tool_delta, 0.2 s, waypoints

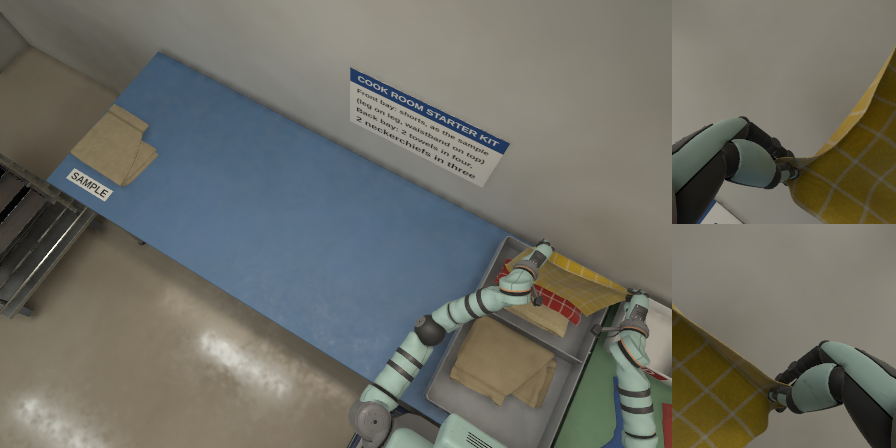R 777 1329 274, 31 79 53, 38 -61 69, 0, tips 15 39 104, 18 45 106, 4 32 102. L 554 1327 408, 32 79 53, -55 61 -57, 0, tips 13 -38 104, 19 -42 105, 4 -35 104. Base. Camera 1707, -2 94 34, 100 2 0

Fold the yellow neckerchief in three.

Rt502531481i497475486m501494496 L500500500t505468479i495525485m502509493 B500500500
